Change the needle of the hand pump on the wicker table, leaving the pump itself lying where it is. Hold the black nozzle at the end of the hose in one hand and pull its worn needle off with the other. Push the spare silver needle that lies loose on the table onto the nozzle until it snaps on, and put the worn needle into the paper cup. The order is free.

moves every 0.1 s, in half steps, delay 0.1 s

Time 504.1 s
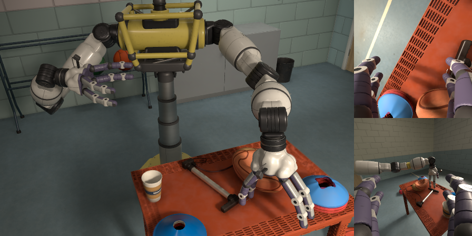C529 R436624554598507484483509402202t529383735i529616735m471616735r471384735e307690649 L583709453508598480426519565202t529617735i529383735m471383735r471617735e596638586

hold
L499510504
L499518508
L501522509
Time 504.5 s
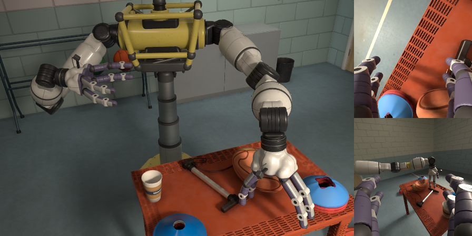C529 R436624554598507484483509402202t529383735i529616735m471616735r471384735e307690649 L582709454507598479426519565202t529617735i529383735m471383735r471617735e596639587

L501518503
L500514500
L500512500
L500510500
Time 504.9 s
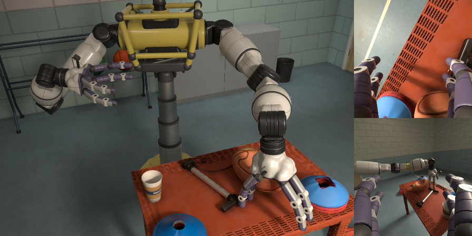C529 R436624554598507484483509402202t529383735i529616735m471616735r471384735e307690649 L582713455507598479426519565202t529617735i529383735m471383735r471617735e597641587

L500508500
hold
hold
L503504497497500497500r500502500
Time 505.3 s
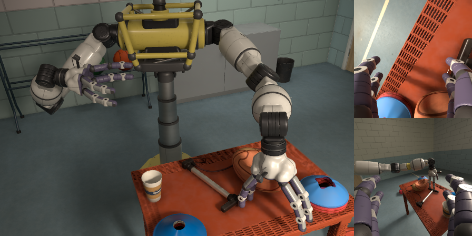C529 R436624554598507484483509402202t529383735i529616735m471616735r471384735e307690649 L582713455506598481426518565202t529617735i529383735m471383735r471616735e596640587

L507502492495498496500
L510500491494498493500
L512498492492498493500
L515496491492496493500r500498500
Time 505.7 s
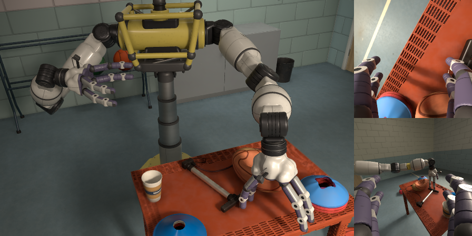C529 R436624554598507484483509402202t529383735i529616735m471616735r471384735e307690649 L584713454508598480425519564202t529617735i529383735m471383735r471619734e596640587

L517496490494494493500
L518494488494492493500r500496501
L518492488492492493500r500495502
L518492488492492493500r500495501
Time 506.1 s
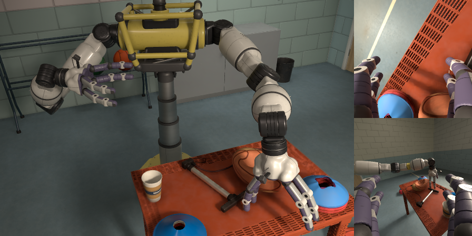C529 R436624554598507484483509402202t529383735i529616735m471616735r471384735e307690649 L587712452513596477424524560202t529617735i529383735m471383735r471619733e597640587

L518494488492494493500r500496501
L516494487494494493500r500496501
L517496490494494493500
L517496490494492493500r500497502
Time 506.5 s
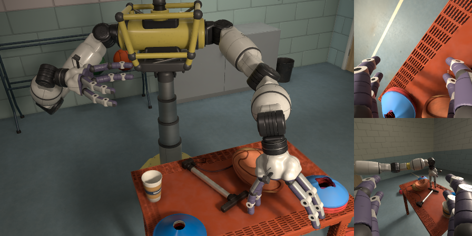C529 R436624554598507484483509402202t529383735i529616735m471616735r471384735e307690649 L590710449518595474422530555202t529617735i529383735m471383735r471617734e597639587

L515496491494494493500r500499501
L515496489494494493500
L513496488494494493500
L513496488494494493500r500496502
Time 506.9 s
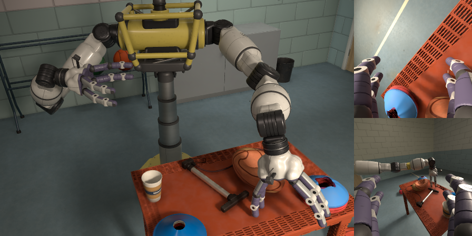C529 R436624554598507484483509402202t529383735i529616735m471616735r471384735e307690649 L594709447522593472421534550202t529617735i529383735m471383735r471618734e596638587

L513496488494494493500
L515496489494494493500
L513496490494494493500
L509498495r500496501
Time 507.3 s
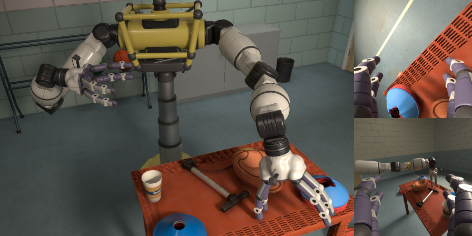C529 R436624554598507484483509402202t529383735i529616735m471616735r471384735e307690649 L597708445526592471419538546202t529617735i529383735m471383735r471617735e594637586

hold
L503502499
hold
L501500498
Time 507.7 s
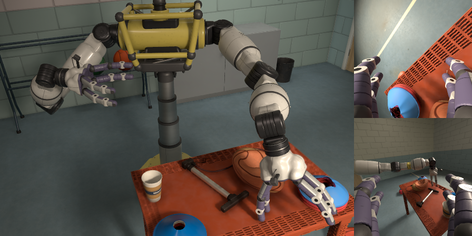C529 R436624554598507484483509402202t529383735i529616735m471616735r471384735e307690649 L598707444528591470419539544202t529617735i529383735m471383735r471616735e594637586

L500494500r500498501
L499484502
L497468503r500501500
L497456503
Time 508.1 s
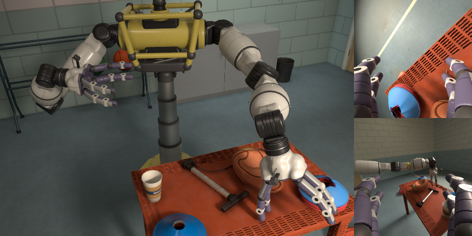C529 R436624554598507484483509402202t529383735i529616735m471616735r471384735e307690649 L598706445529591470420540544202t529617735i529383735m471383735r471614736e595637586

L495458502
L497470503r500501499
Lr500502499
L500494500500500500500
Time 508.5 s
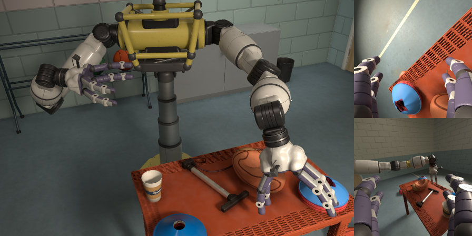C529 R436624554598507484483509402202t529383735i529616735m471616735r471384735e307690649 L597698445529591469420540544202t529617735i529383735m471383735r471615735e597634586

L500500500
hold
hold
hold
L486496507499502502500r500501499e510516506
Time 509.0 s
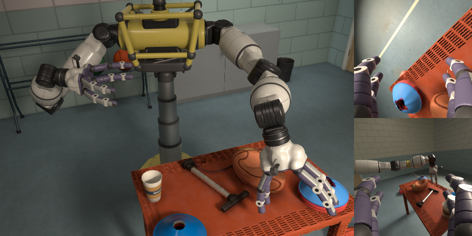C529 R436624554598507484483509402202t529383735i529616735m471616735r471384735e307690649 L597697445529591469420540544202t529617735i529383735m471383735r471616735e597634586

L468492515497506501500
L449488525495508502500
L438488531496512505500r500501500
L427486537495514507500
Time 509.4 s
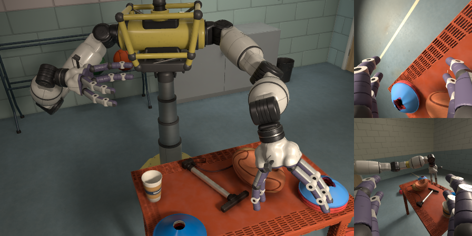C529 R436624554598507484483509402202t529383735i529616735m471616735r471384735e307690649 L592696448527590466421541545202t529617735i529383735m471383735r471617734e602638588

L424490538498514506500
L420494539497514507500r500499501
L418498538497514507500e516530515
L418500542497514507500e517532518
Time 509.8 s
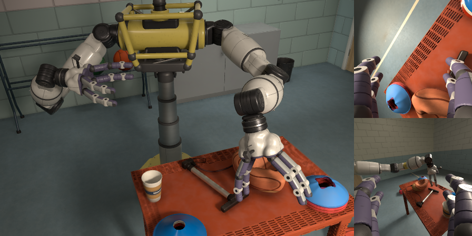C529 R436624554598507484483509402202t529383735i529616735m471616735r471384735e307690649 L576693455521589460424541551202t529617735i529383735m471383735r471618734e610644592

L416502542497516507500e512528513
L416502542497516507500r500499500e510526513
L416504542497516507500e506526511
L416502542497516507500e504524510
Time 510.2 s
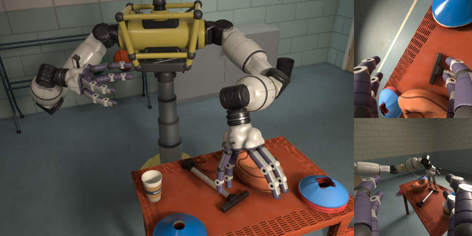C529 R436624554598507484483509402202t529383735i529616735m471616735r471384735e307690649 L559693463513588454428541557202t529617735i529383735m471383735r471617735e613650596

L419502541497516507500e503524510
L416504542495516507500
L416502542495516507500
L416502542495514507500
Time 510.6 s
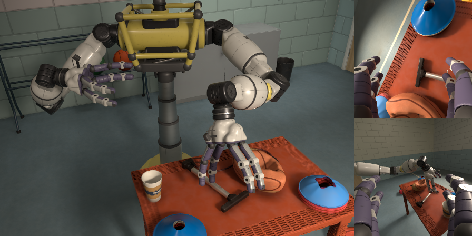C529 R436624554598507484483509402202t529383735i529616735m471616735r471384735e307690649 L541693472504586449433541563202t529617735i529383735m471383735r471616735e614655598

L417502540497516507500r500501500
L422506539498516506500e490524504
L427510537498514506500
L435518534496512505500
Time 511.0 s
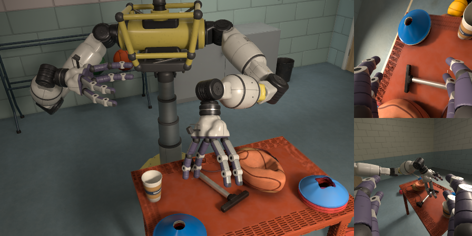C529 R436624554598507484483509402202t529383735i529616735m471616735r471384735e307690649 L524693480496584445439541567202t529617735i529383735m471383735r471617735e613659599

L444522527496510505500
L451526525498510506500
L454528522498510506500
L459526520499508504500r500499500
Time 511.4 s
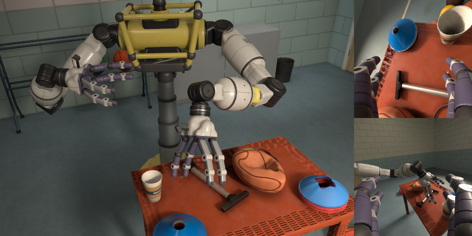C529 R436624554598507484483509402202t529383735i529616735m471616735r471384735e307690649 L512698486490582444442541570202t529617735i529383735m471383735r471617735e611664600

L465526518499508504500
L478524513
L493520506r500500499
L500514500
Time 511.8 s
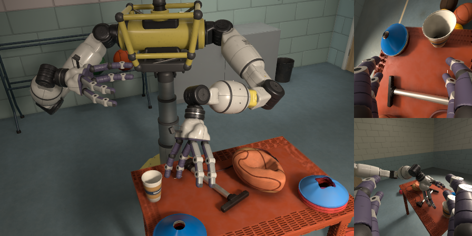C529 R436624554598507484483509402202t529383735i529616735m471616735r471384735e307690649 L504703490486581443445542572202t529617735i529383735m471383735r471616735e610667601

L501510498
L500506500r500501500
hold
Lr500502500
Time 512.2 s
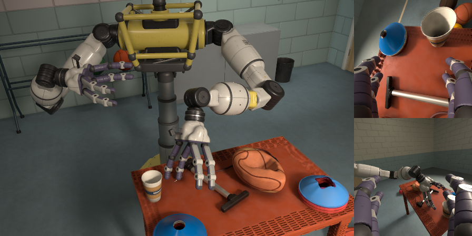C529 R436624554598507484483509402202t529383735i529616735m471616735r471384735e307690649 L504705490485581443445541573202t529617735i529383735m471383735r471615734e610668602

hold
Lr500503500
L499502504e497508503
L495502507r500503499
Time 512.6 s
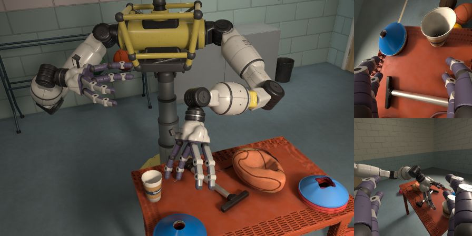C529 R436624554598507484483509402202t529383735i529616735m471616735r471384735e307690649 L504705490485581443445541573202t529617735i529383735m471383735r471615735e610668602

L492502510r500503499
L492502510
L491498511
L493496512498500499500r500502499
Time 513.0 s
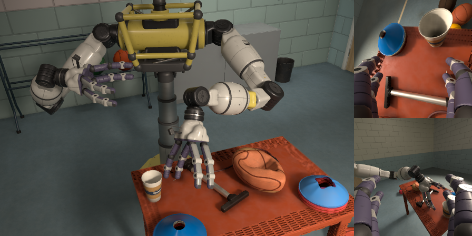C529 R436624554598507484483509402202t529383735i529616735m471616735r471384735e307690649 L503704491485581443445541573202t529617735i529383735m471383735r471617735e610669602

L493492512r500501499
L494492509r500499500
L496494505
L497498501
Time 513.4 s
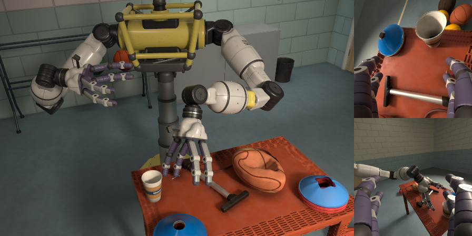C529 R436624554598507484483509402202t529383735i529616735m471616735r471384735e307690649 L502703493485581443445542572202t529617735i529383735m471383735r471618734e610669602

Lr500499500
hold
hold
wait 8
Rt500506500i500494500m500494500r500506500 L500492500t500494500i500506500m500506500r500494500
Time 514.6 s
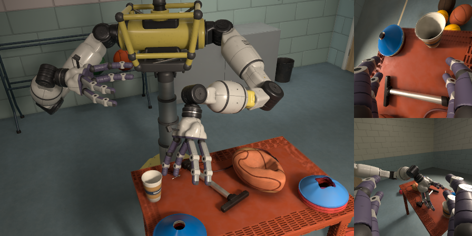C529 R436624554598507484483509402202t529383735i529616735m471616735r471384735e307690649 L501703494485581443445541573202t529617735i529383735m471383735r471617734e609669602

Rt500512500i500488500m500488500r500512500 L499480502502496501500t500488500i500512500m500512500r500488500
Rt500511500i500489500m500489500r500511500 L497462503504494500500t500489500i500512500m500512500r500488500
Rt500509500i500489500m500489500r500511500 L496450505506492500500t500491500i500511500m500511500r500489500
Rt500506500i500489500m500489500r500511500 L504438510508488501500t500494500i500511500m500511500r500488500
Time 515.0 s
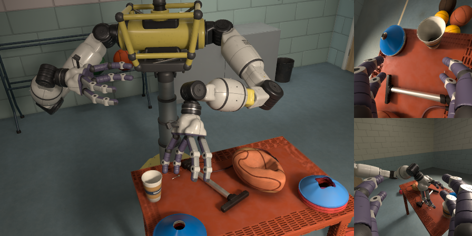C529 R436624554598507484483509402184t529395735i529604735m471604735r471396735e307690649 L501698494487581444443540572184t529605735i529396735m471396735r471604735e608667601

Rt500505500i500489500m500489500r500511500 L514434519512486503500t500495500i500511500m500511500r500488500e484470481
Rt500506499i500490499m500490499r500510499 L527432524512486503500t500494500i500511500m500511500r500489500e493470484
Rt500507500i500489500m500489500r500511500 L537438532513486501500t500493500i500511500m500511500r500488500e504474491
Rt500508500i500489500m500489500r500511500 L544444535511484500500t500492500i500511500m500511500r500488500
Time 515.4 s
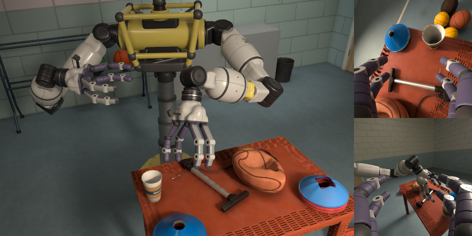C529 R436624554598507484483509402162t529403735i529591735m471591735r471409735e307690649 L505685498489585448436534569163t529597735i529409735m471409735r471590735e607662597

Rt500508500i500488500m500488500r500512500 L546444536511484500500t500492500i500511500m500511500r500488500e523454492
Rt500509500i500488500m500488500r500512500 L550446537513484501500t500491500i500511500m500511500r500488500e535438493
Rt500509500i500488500m500488500r500512500 L554454537514484502500t500491500i500511500m500511500r500488500e545430496
Rt500509500i500488500m500488500r500512500 L561462535514484502500t500491500i500512500m500512500r500488500e557426504
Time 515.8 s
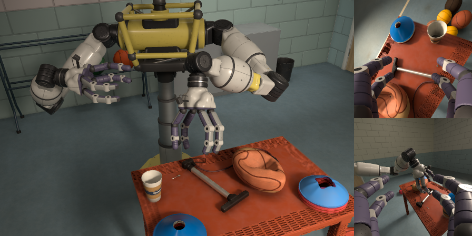C529 R436624554598507484483509402138t529414735i529577735m471577735r471423735e307690649 L515674506494588453428529563138t529586735i529423735m471423735r471576735e612654596

R502500501t500509500i500488500m500488500r500512500 L566474535514486502500t500491500i500512500m500512500r500488500e563426510
R509502499502500501500t500510500i500488500m500488500r500512500 L571484533514486502500t500490500i500512500m500512500r500488500e560448518
R519502497503500503500t500510500i500488500m500488500r500512500 L576492531514486502500t500490500i500512500m500512500r500488500e561456525
R532504496507500505500t500510500i500488500m500488500r500512500 L576502531512486503500t500490500i500512500m500512500r500488500e562460529
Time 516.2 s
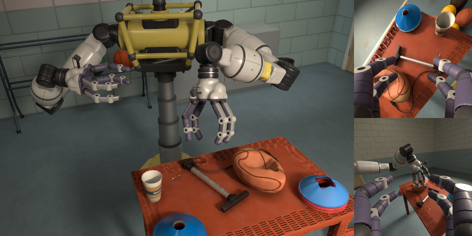C529 R437624554598507484483509402111t529426735i529563735m471563735r471437735e307690649 L528669514497591459421523557112t529574735i529437735m471437735r471561735e624641599

R542504493510500506500t500511500i500488500m500488500r500512500 L577504529512486503500t500489500i500512500m500512500r500488498e560472533
R557510493513500510500t500512500i500488493m500488493r500512493 L574506530512488503500t500489500i500512494m500512494r500488490
R565508488515500510500t500512500i500488485m500488485r500512485 L576506526512488503500t500488499i500512486m500512486r500488484
R574510489515500510500t500512500i500487477m500487477r500513477 L575506528513486501500t500488500i500513478m500513478r500488479e551472534
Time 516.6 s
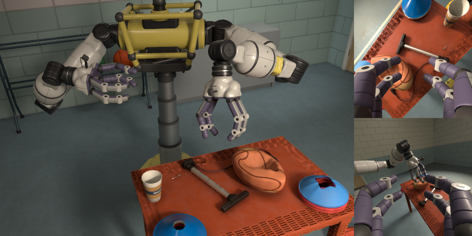C529 R446626552598514485483516403081t529440735i529547731m471547731r471453731e309686643 L543670520499594465416518551083t529561735i529452732m471452732r471545729e636636605

R574510489515500510500t500512495i500489483m500489483r500511483 L577506529513486501500t500488495i500511482m500511482r500489485e554462537
R574512489516500513500t500512487i500490490m500490490r500510490 L575504528510486502500t500488489i500511490m500511490r500490492
R574510489516500513500t500511482i500490497m500490497r500510497 L577506529512486503500t500489483i500509497m500509497r500498498
R575510489516502513500t500512481i500494499m500494499r500506499 L578508527512486503500t500488481i500505499m500505499r500495500
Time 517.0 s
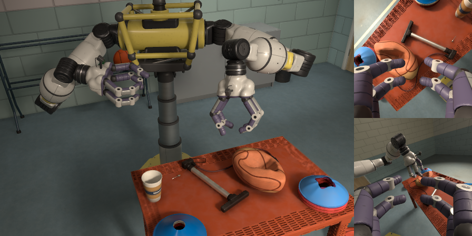C529 R461628550597523488482526405051t529456726i529532711m471532711r471468711e315680632 L559671526501596471411513543052t529544727i529467711m471467711r471532711e647631613

R574510487517502511500t500510488i500495500m500495500r500505500 L573506527510488502500t500490487i500503499m500503499r500497500
R574510487515502510500t500508494i500497500m500497500r500503500 L575506528510488502500t500492494
R576512488514500512500t500506498 L577506529511486500500t500494498
R574512487514500512500t500506500r500502500 L577506529511486500500t500503502i500504498m500504498r500496498
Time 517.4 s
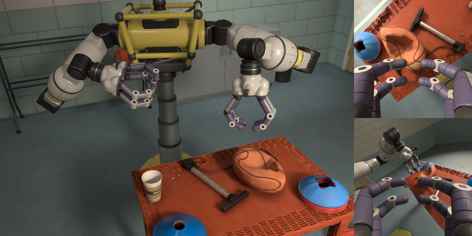C529 R477631548594532491479535409032t529469711i529526710m471526710r471474710e324673621 L575673532501598478407509536035t529532711i529471710m471471710r471529711e656631622

R576510488517502511500t500503500i500499500m500499500 L575504528511486500500t500497499i500501500m500501500r500500499
R575510489517502511500t500505498i500492497m500492497r500508497 L573506527510486502500t500498499r500501500
R575512489516502513500t500501499i500498499m500498499r500502499 L576506526510486502500i500498501m500498501r500502501
R574510487514502512500t500505498i500492497m500492497r500508497 L575508528510488502500
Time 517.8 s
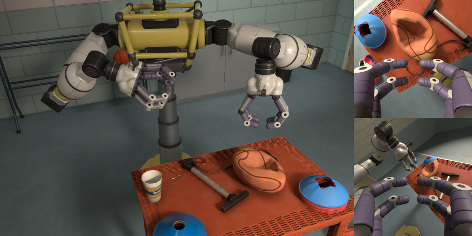C529 R492634545592540496476545414022t529474709i529522709m471522709r471478709e336666611 L590674538501599485404505527031t529529711i529473710m471473710r471528710e664630631

R574510487514502512500t500500502i500504502m500504502r500496502 L573508527510488502500
R574510487515502510500 L569516528509488499500
R574512487515502510500 L561524525509488499500
R576512488515502510500 L551536523508488501500
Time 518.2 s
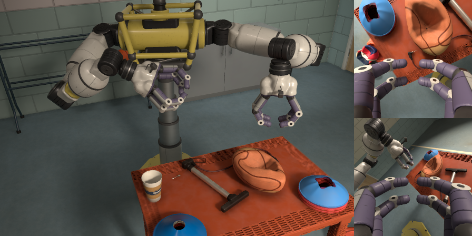C529 R507636543588548501473553420023t529475711i529523710m471523710r471477710e350658602 L605677544501600492402503519032t529529710i529472710m471472710r471528710e670629640

R576512488514502512500 L540544518506490500500
R575510489514502512500 L528550516504492500500
R574510487514502512500 L517552511504494500500
R576512488515502510500 L511552509
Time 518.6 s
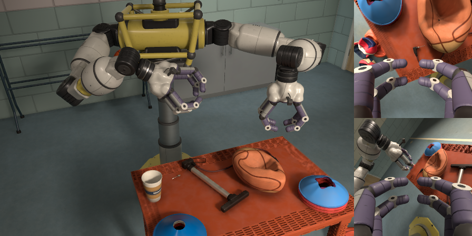C529 R523639541584554508468559426024t529475711i529525710m471525710r471476710e365650596 L612686548500600497401501512032t529529710i529472710m471472710r471528710e674630647

R574512487515502510500 L508552507502496501500
R572510488515502510500 L503550508500496500500
R571508490513502512500 L503552508502496501500
R561510488509504510500 L504550506502496501500
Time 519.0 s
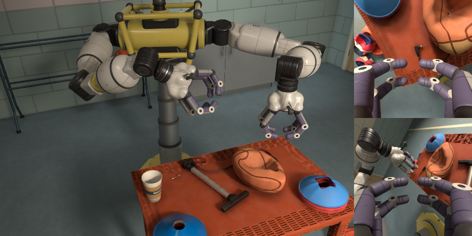C529 R538642539579559516464566434024t529475711i529525710m471525710r471476710e384641592 L613697550500600499400501509032t529529710i529472710m471472710r471528711e675633649

R547508491508504507500 L505544504
R533504494505504504500 L502532505500498500500
R521504496503502503500 L503522503
R510500497 L501512503
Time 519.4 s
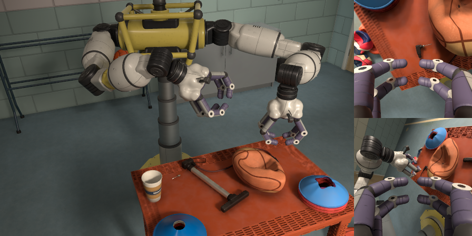C529 R547643537576562519460568438024t529475711i529525710m471525710r471476710e397635591 L614705551500600500400500507032t529529710i529472710m471472710r471528711e675635651

hold
hold
hold
R500502500 L494512498
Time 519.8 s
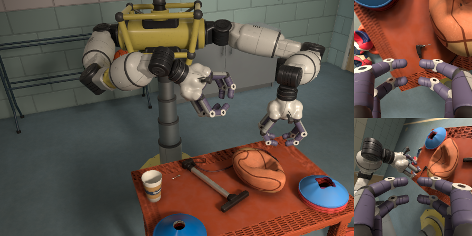C529 R547643537576563518459567438024t529475711i529525710m471525710r471476710e399634591 L614706551500600500400500507032t529529710i529472710m471472710r471528711e675635651

L488524497500498500500
L480540496
L476546495500496500500e492510488
L476550495
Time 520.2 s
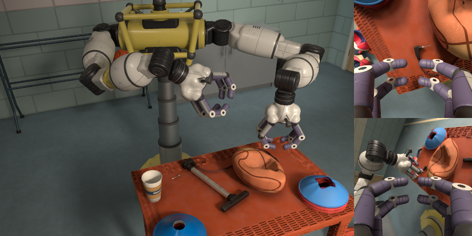C529 R547644537576562518459567438024t529475711i529525710m471525710r471476710e398634591 L612712550500600500400500506032t529529710i529472710m471472710r471528711e675637650

L483546495
L488544497
L496540500
L499532502
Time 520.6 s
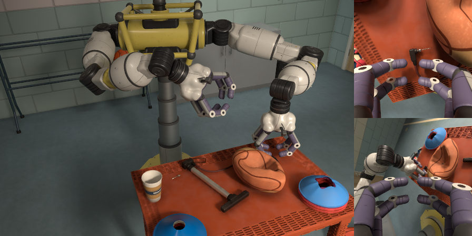C529 R547644537576562518459567438024t529475711i529525710m471525710r471476710e398634591 L608721550500600501400500505032t529529710i529472710m471472710r471528711e673640648

L500524500
L500520500
L502516501r500500501
L502514501
